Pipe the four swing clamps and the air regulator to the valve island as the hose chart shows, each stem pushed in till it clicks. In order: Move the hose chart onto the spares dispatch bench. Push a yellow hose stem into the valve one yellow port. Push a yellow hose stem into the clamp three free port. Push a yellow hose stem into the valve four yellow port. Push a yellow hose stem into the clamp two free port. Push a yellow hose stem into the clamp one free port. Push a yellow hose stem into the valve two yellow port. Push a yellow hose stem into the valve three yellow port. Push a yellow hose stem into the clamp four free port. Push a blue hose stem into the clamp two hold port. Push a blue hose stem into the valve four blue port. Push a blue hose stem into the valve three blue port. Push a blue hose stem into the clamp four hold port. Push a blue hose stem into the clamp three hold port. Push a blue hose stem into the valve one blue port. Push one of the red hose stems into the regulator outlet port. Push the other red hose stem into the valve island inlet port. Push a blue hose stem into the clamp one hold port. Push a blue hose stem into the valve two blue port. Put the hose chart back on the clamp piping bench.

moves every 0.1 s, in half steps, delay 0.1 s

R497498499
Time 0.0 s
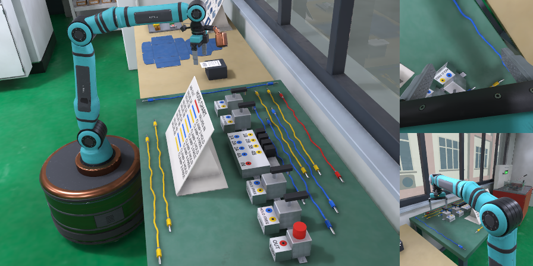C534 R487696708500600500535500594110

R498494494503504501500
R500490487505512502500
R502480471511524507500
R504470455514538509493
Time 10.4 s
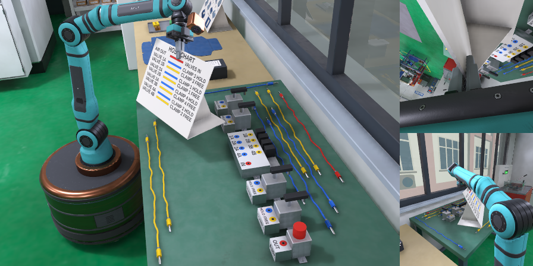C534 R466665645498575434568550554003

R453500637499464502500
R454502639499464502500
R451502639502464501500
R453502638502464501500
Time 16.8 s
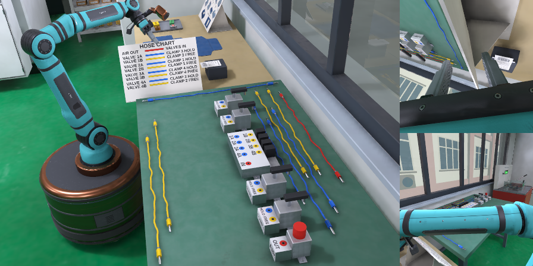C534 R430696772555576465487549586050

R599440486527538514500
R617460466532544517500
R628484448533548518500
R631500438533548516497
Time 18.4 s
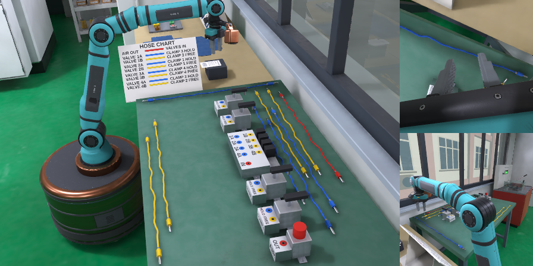C534 R513702732496600506575499566038

R622548420528548516500
R621554422529546515500
R617564425529544515500
R612570427529542513497
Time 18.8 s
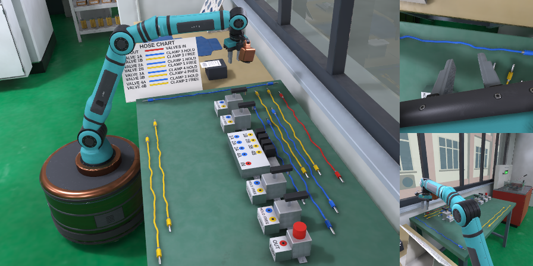C534 R531709721491597522589498545038

R600580431527538510500
R586586439523534509500
R564584456517526505500
R544578469511518504500
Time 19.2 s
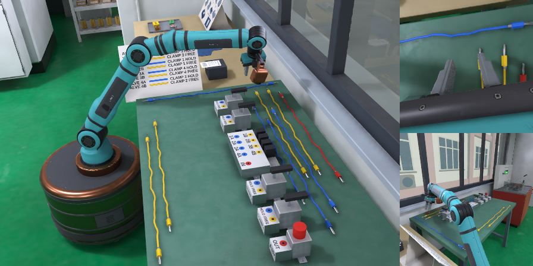C534 R551724708492591540598500521038

R525560483508510501500
R511542491
R503520497
R498508499
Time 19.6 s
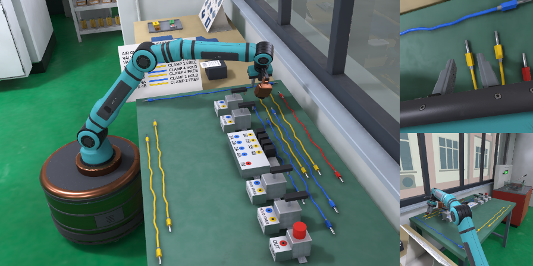C534 R556734705493589545599500515035

hold
hold
hold
R498502499500500500490
R498510499
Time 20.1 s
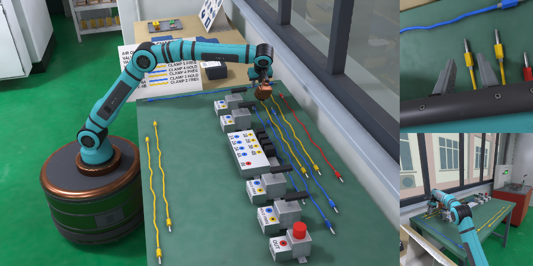C534 R556736705493589545599500515035

R500524500500498500500
R499536502
R499542502
R499544502499498502500
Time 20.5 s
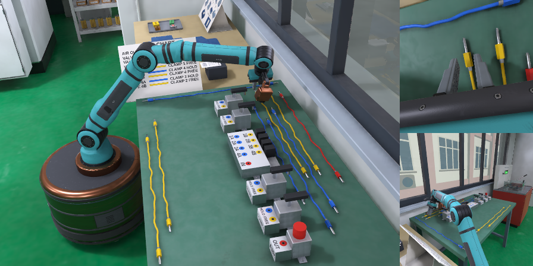C534 R556739705493589545599500516025

R498534499
R498526499
hold
R498504499
